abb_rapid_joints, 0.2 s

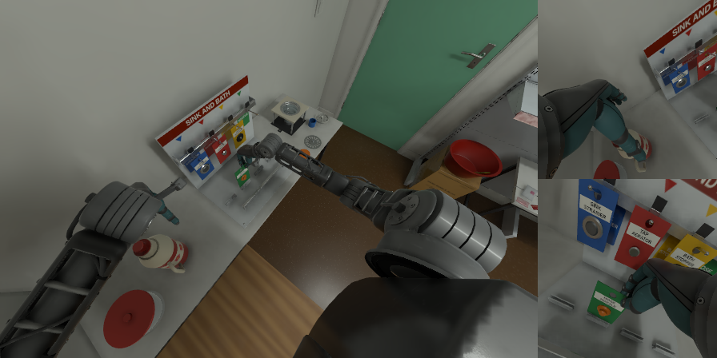R joints 7 31 -6 93 35 -56 9, 571 -343 161, 5 16 -98, 100 -1 5, 0, tips 15 40 124, 24 53 125, 6 52 125, -10 40 62. L joints 75 23 -73 109 44 -98 75, 522 -1 421, 0 0 -100, -100 0 0, 96, tips 15 12 123, 21 -106 124, 4 -106 125, -13 -107 122. Torso joints 532. Camera 200 -51 872, 29 -37 -88, -79 -61 0
T_ROB_R: MoveAbsJ [7.2,31.1,-5.5,93.4,35.5,-56.4,9.0], vmax, fine, tool0;
T_ROB_R: g_MoveTo 0.0;
T_ROB_R: Set_thumb [15.4,40.4,123.6];
T_ROB_R: Set_index [23.9,53.4,125.5];
T_ROB_R: Set_middle [5.5,52.4,124.9];
T_ROB_R: Set_ring [-10.0,40.2,61.7];
T_ROB_L: MoveAbsJ [75.3,22.9,-72.6,108.7,43.6,-97.5,74.9], vmax, fine, tool0;
T_ROB_L: g_MoveTo 96.0;
T_ROB_L: Set_thumb [15.1,12.0,123.1];
T_ROB_L: Set_index [21.1,-105.7,124.2];
T_ROB_L: Set_middle [4.0,-106.2,125.3];
T_ROB_L: Set_ring [-12.5,-106.9,121.6];
Set_torso [532.5];

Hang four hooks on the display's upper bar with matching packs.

T_ROB_R: MoveAbsJ [8.1,33.6,-3.7,94.9,38.4,-59.4,8.5], vmax, fine, tool0;
T_ROB_R: Set_thumb [16.3,53.0,118.9];
T_ROB_R: Set_index [21.9,46.4,122.5];
T_ROB_R: Set_middle [5.2,46.3,121.7];
T_ROB_R: Set_ring [-10.0,40.2,58.7];
